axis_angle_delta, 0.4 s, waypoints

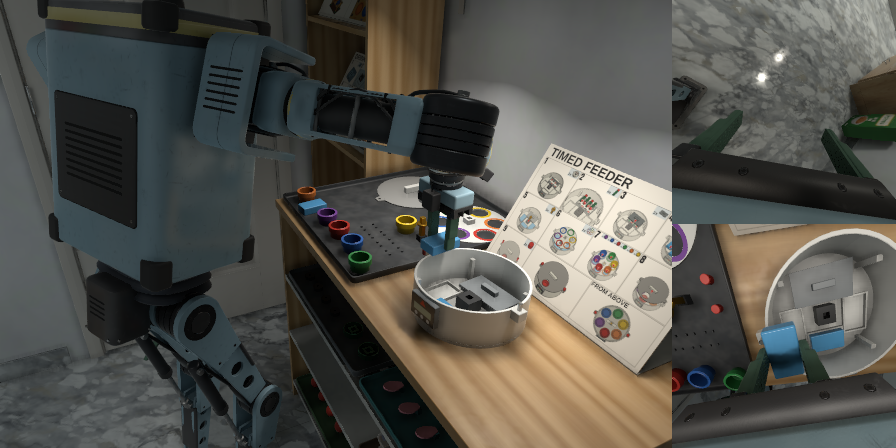R 275 -472 930, -1 -1 -100, -43 -90 1, 41. L -17 321 458, -62 17 -76, -26 87 41, 110. Base. Camera -585 -829 1454, 71 52 -47, 58 -81 -1

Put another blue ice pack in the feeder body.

right position: -1.5 -2.5 -4.1; rotation: -0.84 0.54 0.00 0.5; gripper: 3.5
left position: 0.0 0.0 0.0
base: 0.0 0.0 0.0
